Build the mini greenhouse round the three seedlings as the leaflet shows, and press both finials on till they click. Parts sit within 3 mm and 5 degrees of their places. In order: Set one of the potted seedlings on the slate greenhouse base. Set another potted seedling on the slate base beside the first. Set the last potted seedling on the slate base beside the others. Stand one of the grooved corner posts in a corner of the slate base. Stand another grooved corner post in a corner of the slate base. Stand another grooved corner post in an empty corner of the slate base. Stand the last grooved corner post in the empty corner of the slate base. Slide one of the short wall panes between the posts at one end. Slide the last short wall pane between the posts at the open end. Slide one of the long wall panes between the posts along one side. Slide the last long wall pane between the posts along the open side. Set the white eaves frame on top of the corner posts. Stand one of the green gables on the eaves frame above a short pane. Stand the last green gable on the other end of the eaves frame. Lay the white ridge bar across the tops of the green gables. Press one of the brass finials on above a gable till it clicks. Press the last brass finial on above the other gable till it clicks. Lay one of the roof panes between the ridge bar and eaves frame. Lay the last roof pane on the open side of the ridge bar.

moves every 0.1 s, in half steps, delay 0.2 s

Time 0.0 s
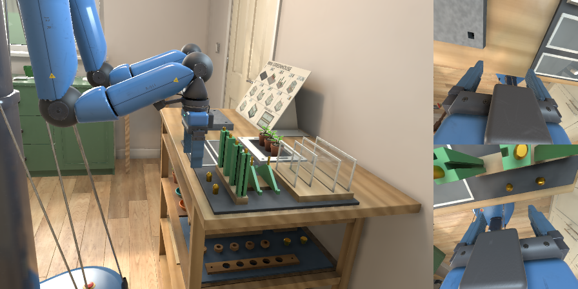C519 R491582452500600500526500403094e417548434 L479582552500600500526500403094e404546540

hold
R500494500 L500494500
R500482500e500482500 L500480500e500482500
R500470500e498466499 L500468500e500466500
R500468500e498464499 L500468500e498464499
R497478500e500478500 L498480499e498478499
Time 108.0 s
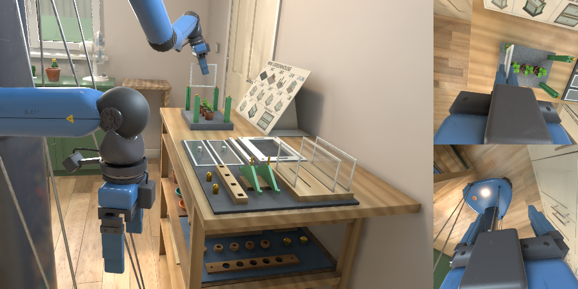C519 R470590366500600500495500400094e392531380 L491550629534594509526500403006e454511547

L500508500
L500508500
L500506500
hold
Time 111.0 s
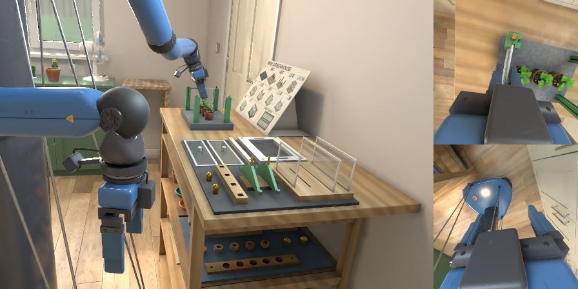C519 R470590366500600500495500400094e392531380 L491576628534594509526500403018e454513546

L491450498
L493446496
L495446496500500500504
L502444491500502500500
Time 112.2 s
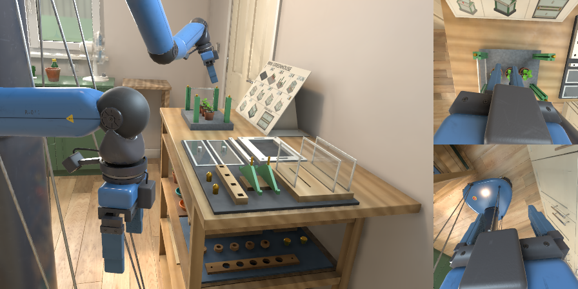C519 R470590366500600500495500400094e392531380 L506555608537593503505501400022e458522534

L568502416498526496500
L567502415500526494500
L564502412500526494500
L562502411498526496500
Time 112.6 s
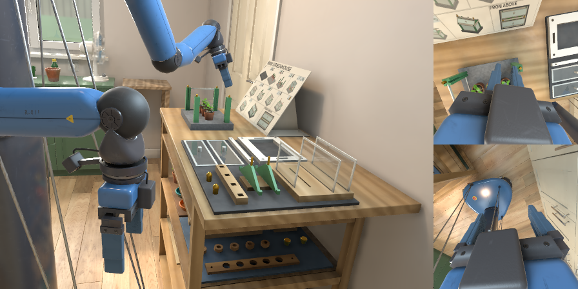C519 R470590366500600500495500400094e392531380 L521556589540591495485501401022e462527525

L561502410498526496500
L559502408497526495500
L556504406497528495500
L550504403498528496500
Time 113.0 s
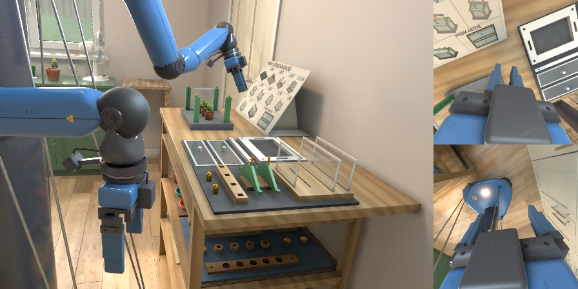C519 R470590366500600500495500400094e392531380 L534556568541590486466500406022e465530516

L546504402498526496500
L542506401495526496500
L536506398495526496500
L531506395498526496500
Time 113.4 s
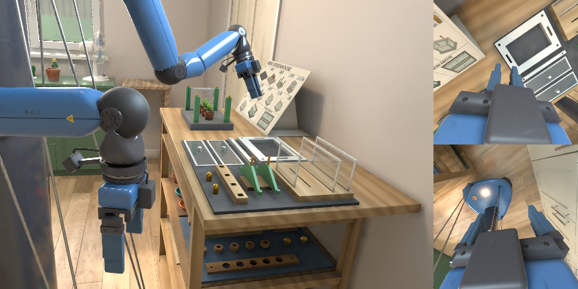C519 R470590366500600500495500400094e392531380 L544557547540588476447500415022e467533508

L527506393498528496500
L523508395495528496500
L520508395495526496500
L517508393495526496500
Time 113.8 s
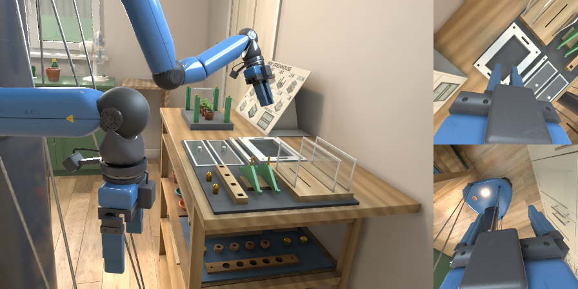C519 R470590366500600500495500400094e392531380 L549559523536587466431501428022e467535500

L516508391497526497500
L512510393497526497500
L512508393494526498500
L509508393494526498500
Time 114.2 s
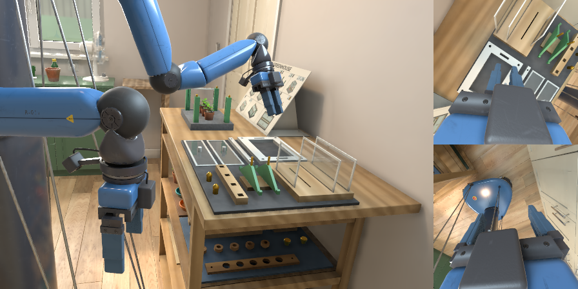C519 R470590366500600500495500400094e392531380 L552561499530585458418501443022e466537493

L506510393496524499500
L506510393496524499500
L506508396495524496500
L504508408497522497500
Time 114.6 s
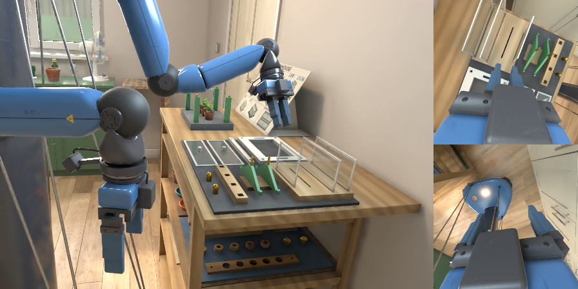C519 R470590366500600500495500400094e392531380 L553564475522584450409500459022e466538487

L502506422496518499500
L504504445496514499500
L501502466498508499500
L500500484500504500500
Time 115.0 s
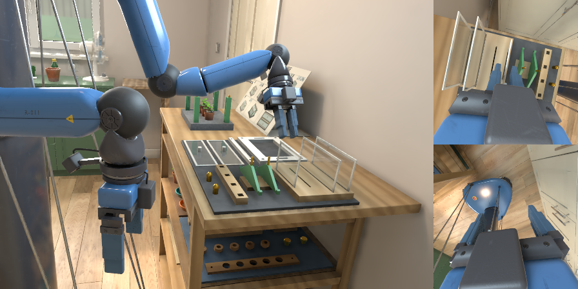C519 R470590366500600500495500400094e392531380 L554565458516582445404500473022e468537483

L498500496
hold
hold
hold
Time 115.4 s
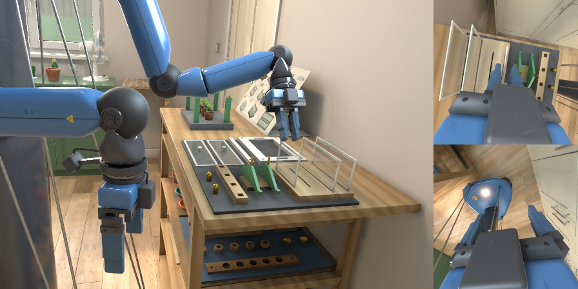C519 R470590366500600500495500400094e392531380 L554565456515582445403500475022e468537482

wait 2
L501510498
L501522496
L502534491497500500500
L503542487
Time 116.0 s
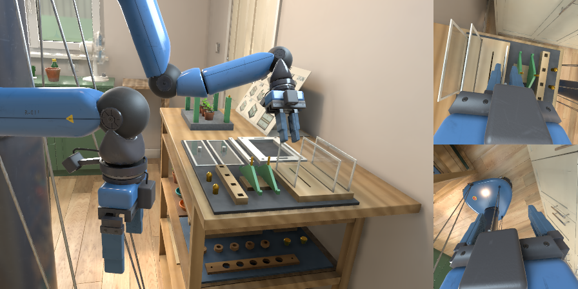C519 R470590366500600500495500400094e392531380 L554568455515582445403500475022e468537482

L505546486
L503546487
L502536489
L502524491
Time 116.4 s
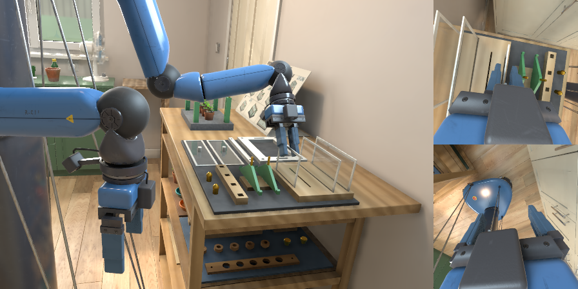C519 R470590366500600500495500400094e392531380 L555578452514581444403499475022e467538482

L503512497
hold
hold
L500500500500500500478
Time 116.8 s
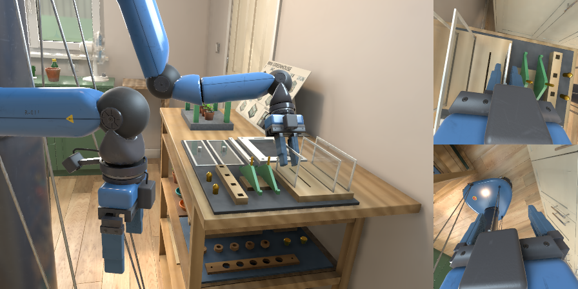C519 R470590366500600500495500400094e392531380 L555581451515581444403500475022e467538481

hold
hold
hold
hold
hold
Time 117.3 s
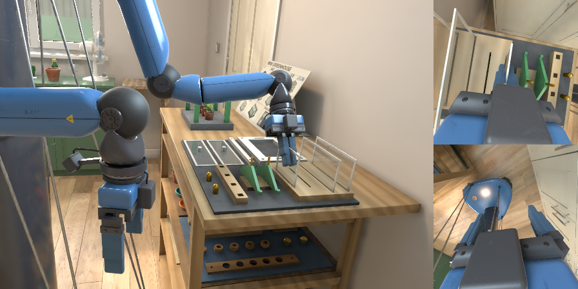C519 R470590366500600500495500400094e392531380 L555581451514581444403500475006e467538481

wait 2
L500486500
L500470500
L499456502
L499446504500498500500
L497446513500494500500
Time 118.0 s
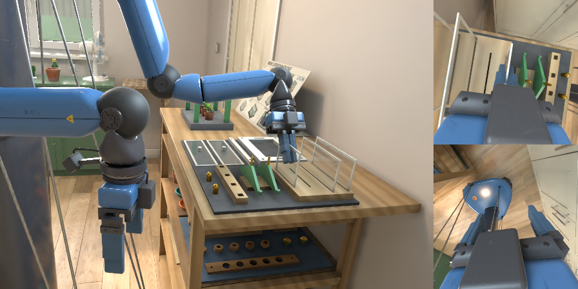C519 R470590366500600500495500400094e392531380 L555577451514581444403500475006e467538481

L495452527500490500500
L489464549500484500500
L486474568500478500500
L481476585500472500500
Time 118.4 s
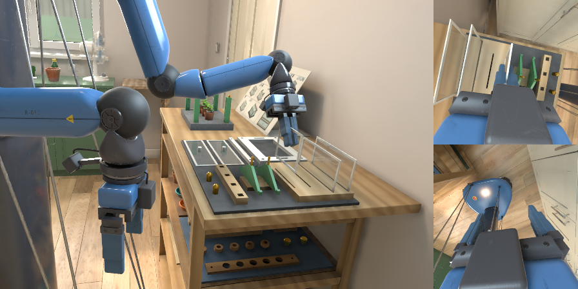C519 R470590366500600500495500400094e392531380 L554566456518582445405500469006e466538483

L478474598500468500500
L477472602500466500500
L474472602502466501500
L474472602502466501500
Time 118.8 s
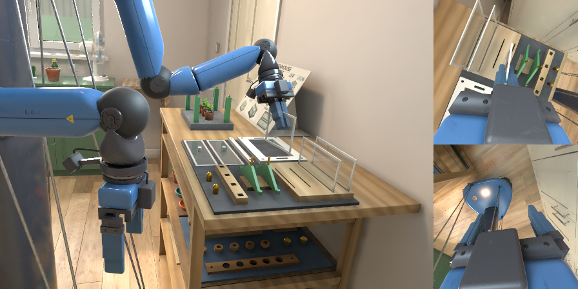C519 R470590366500600500495500400094e392531380 L550560476530581450414500448006e459540486

L474472602500466500500
L471474602500466500500
L468474603502466501500
L467474604502464501500
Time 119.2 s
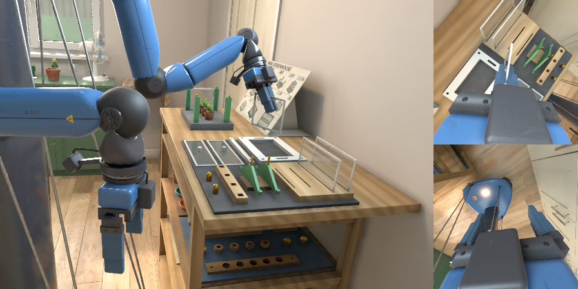C519 R470590366500600500495500400094e392531380 L545554498542581459430500428006e456540489

L464474602500464500500
L460476600500464500500
L457478601502464501500
L454480598502466501500
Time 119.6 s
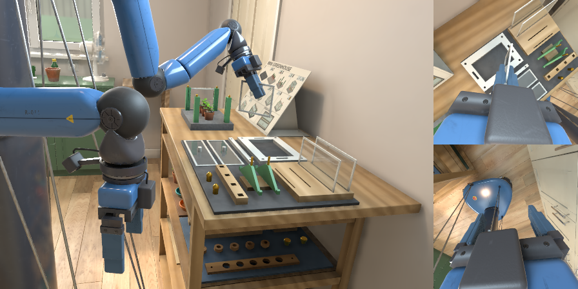C519 R470590366500600500495500400094e392531380 L538548521551581472452499412006e454540493

L451480598500466500500
L448480598500464500500
L447480597502464501500
L445482596502464501500
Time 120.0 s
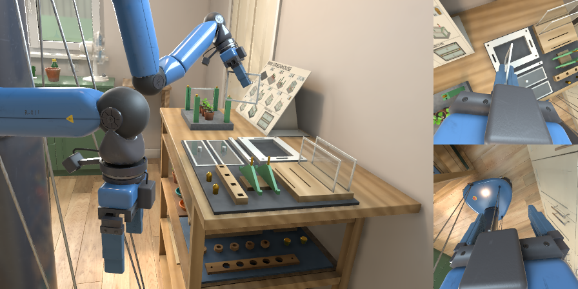C519 R470590366500600500495500400094e392531380 L528544543556582486477499403006e453539499

L444482594502464501500
L444482591500466500500
L446484586500468500500
L455488570502474501500
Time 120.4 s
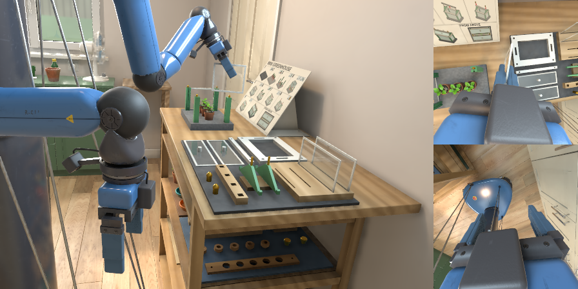C519 R470590366500600500495500400094e392531380 L516540564557582502504500400006e452537506

L465496555502480501500
L477516536500486500500
L487534521500490500500
L493538508
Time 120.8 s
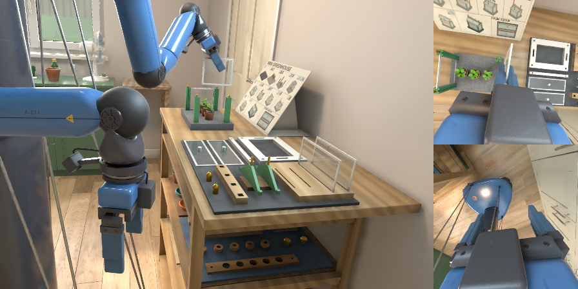C519 R470590366500600500495500400094e392531380 L507538579556582512522500402006e450536510

L499530502
L500518500
L501510498
L500504500
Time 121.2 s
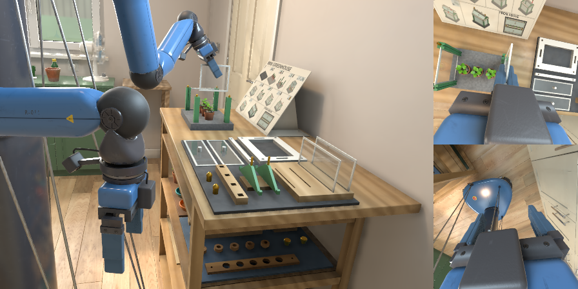C519 R470590366500600500495500400094e392531380 L506546581555582514525500403006e449537507

hold
hold
hold
hold
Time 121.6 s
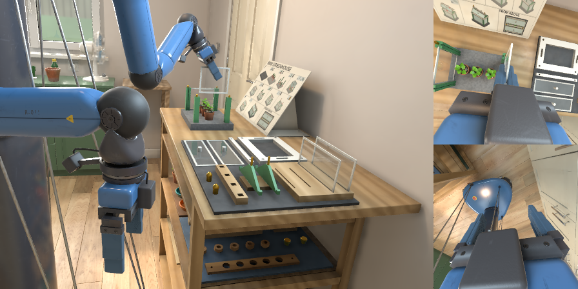C519 R470590366500600500495500400094e392531380 L506547581555582514525500403006e449538507

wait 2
L500502500501500498500
L498506499
L498508499
L498510499
L500512500
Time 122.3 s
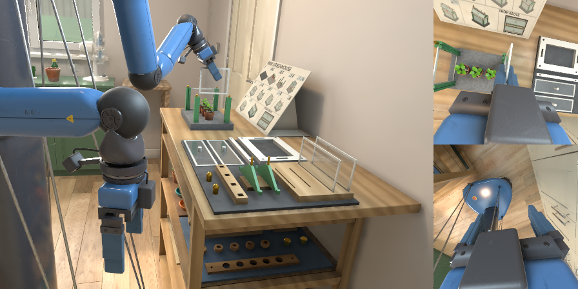C519 R470590366500600500495500400094e392531380 L506548581556581515525500403006e448538506

L500510500
L500510500
L500510500
L500510500
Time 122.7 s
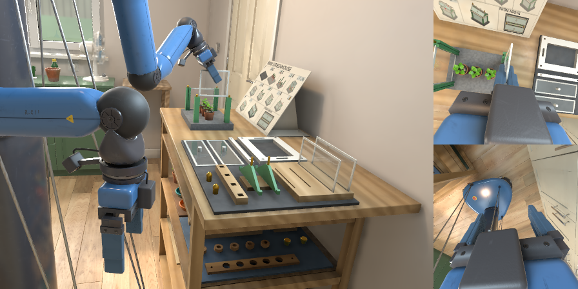C519 R470590366500600500495500400094e392531380 L506550581556582515525500403006e448538505

L498510499
L498508499
L500502500
hold
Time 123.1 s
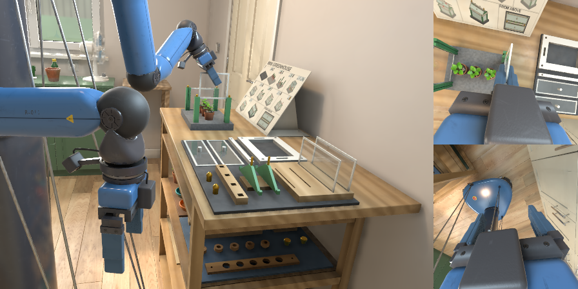C519 R470590366500600500495500400094e392531380 L505553580556581515525500403006e448539504

hold
hold
L500512500
L500526500
L500540500
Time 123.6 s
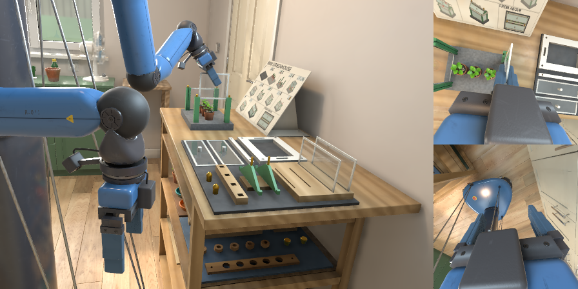C519 R470590366500600500495500400094e392531380 L506554581556582515525500403006e448539504

L500550500
L498556499
L498554499
L500552500
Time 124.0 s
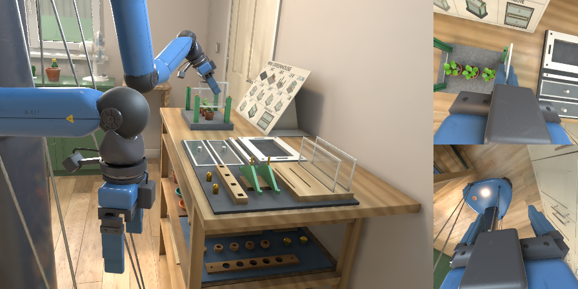C519 R470590366500600500495500400094e392531380 L506564580556582514525500403006e446540500

L500550500
L500540500
L500526500
L498512499
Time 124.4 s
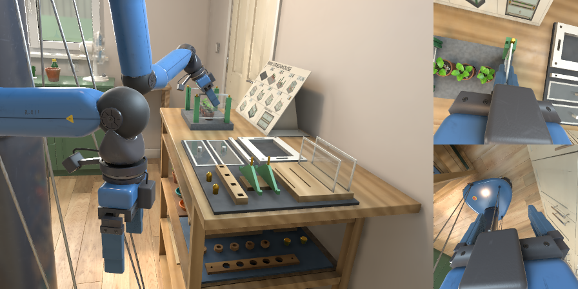C519 R470590366500600500495500400094e392531380 L506575581556581514525500403006e446540498

hold
L500500500
hold
L500500500500500500512
hold
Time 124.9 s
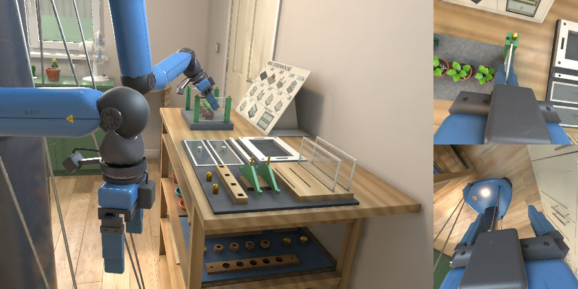C519 R470590366500600500495500400094e392531380 L506576580556581515525500403006e445540498

hold
hold
hold
hold
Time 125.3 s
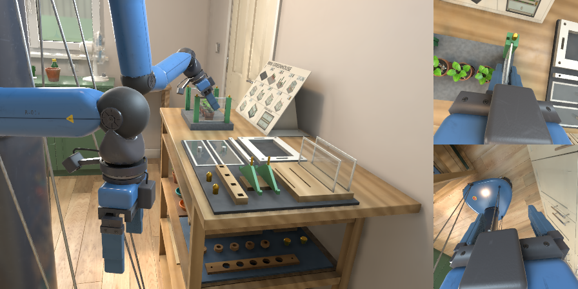C519 R470590366500600500495500400094e392531380 L506577580556582515525500403018e445540498

hold
hold
L496488499
L491474498
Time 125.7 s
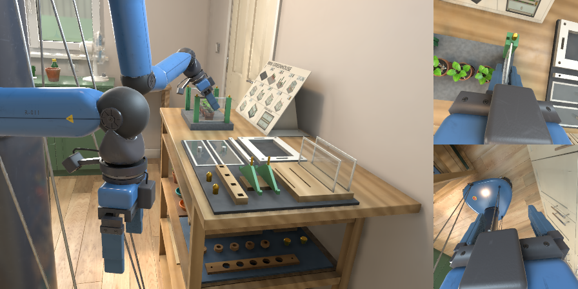C519 R470590366500600500495500400094e392531380 L506577580556581515525500403018e445540498

L490462496
L486452495
L484448497
L487448497500500500504
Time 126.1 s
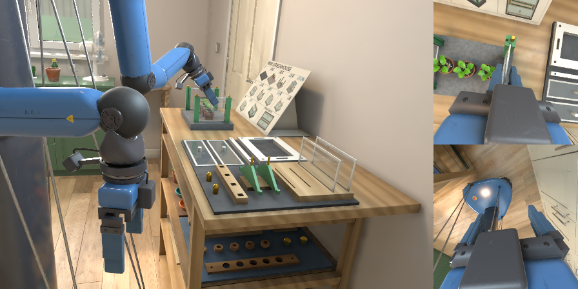C519 R470590366500600500495500400094e392531380 L503569580556581515525500403018e445540498

L497444495500498500500
L509444492500496500500
L526462483499492502500
L539484473499486504500
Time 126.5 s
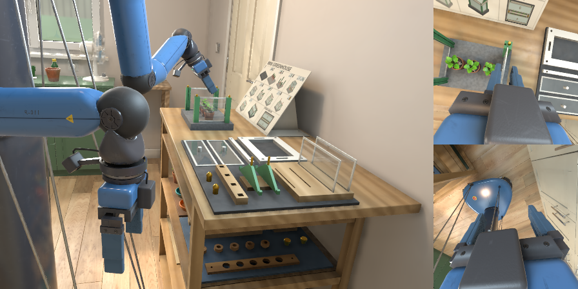C519 R470590366500600500495500400094e392531380 L502557579556581516527500404022e446540500

L556496461498480506500
L569500449496474507500
L576502441496470507500
L580504437496468507500
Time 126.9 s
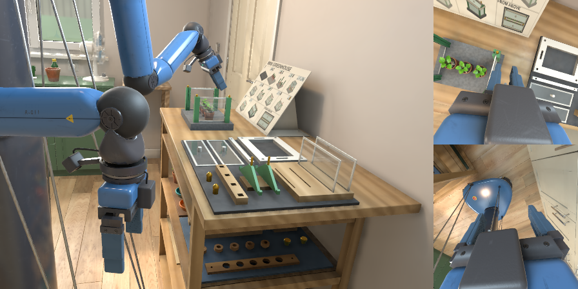C519 R470590366500600500495500400094e392531380 L514555570549584522541500409022e448540495

L581504435495468506500
L578504435493468505500
L575504433492468506500
L573504429492466506500
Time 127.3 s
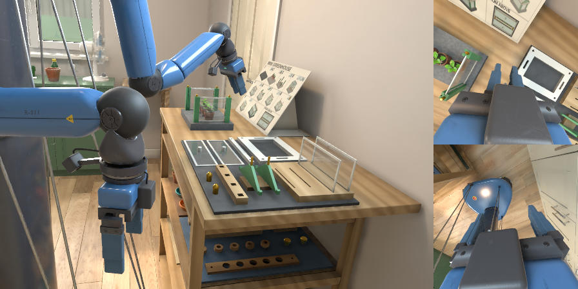C519 R470590366500600500495500400094e392531380 L531556556538588530562500422022e454540492

L573506426492466506500
L570506423492468506500
L564506418492466503500
L560508414492466503500
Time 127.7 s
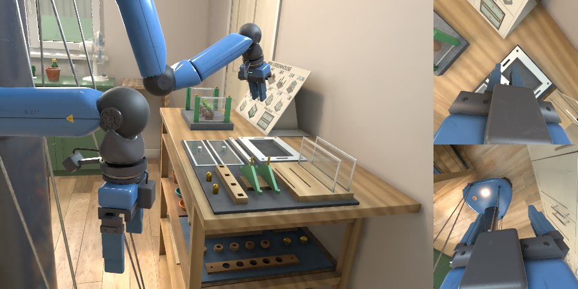C519 R470590366500600500495500400094e392531380 L547557539525591534580501440022e465537491

L554508412490468505500
L549508408489468504500
L544510405490466502500
L541512402490466502500
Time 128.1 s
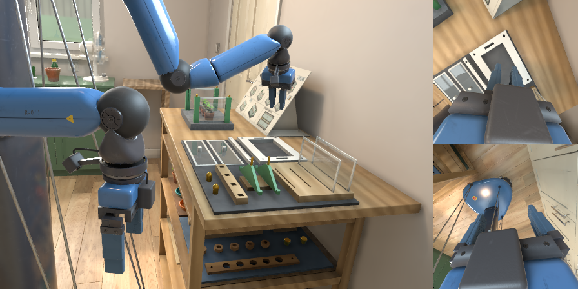C519 R470590366500600500495500400094e392531380 L558559519513594533593500462022e478533487

L537512400490468502500
L536512398490468499500
L533512399490468499500
L532514397490468499500
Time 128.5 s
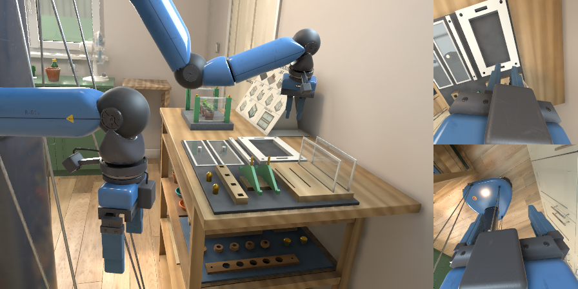C519 R470590366500600500495500400094e392531380 L566562497504596528599500487022e488528480

L529514398490468499500
L528512399489468498500
L525510411491472498500
L519510424493476499500
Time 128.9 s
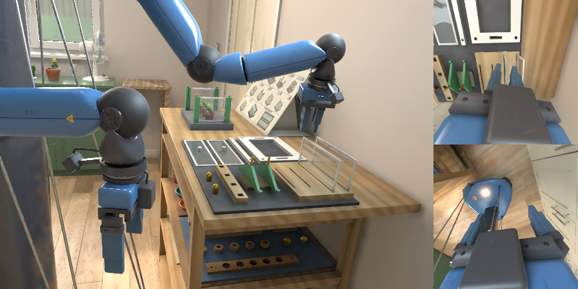C519 R470590366500600500495500400094e392531380 L572565474497598522599500512022e496521472

L513508445494484498500
L509504465494490498500
L503500484
hold
